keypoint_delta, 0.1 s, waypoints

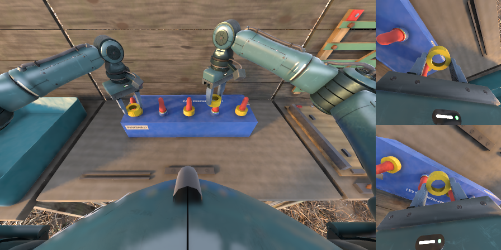R 105 297 412, 0 100 0, -76 0 -65, 54. L -223 327 393, -1 100 0, -71 -1 -70, 54. Base. Head 0 48. Camera 556, 0 74 67, 100 0 0

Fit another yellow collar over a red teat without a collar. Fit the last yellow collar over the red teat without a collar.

R514488535480499512518500491 L554467549521501494483499511 B499500500 E500499
